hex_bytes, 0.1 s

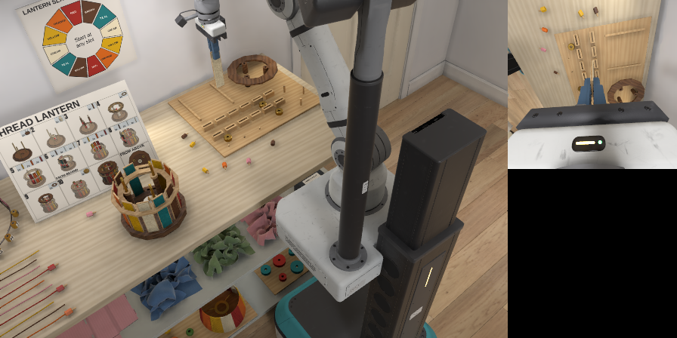R -192 804 1276, 0 100 1, -54 -1 84, 4. Base. Camera 1092, -6 72 69, 100 9 0

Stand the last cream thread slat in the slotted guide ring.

90079279880D7F3853FFF800800800
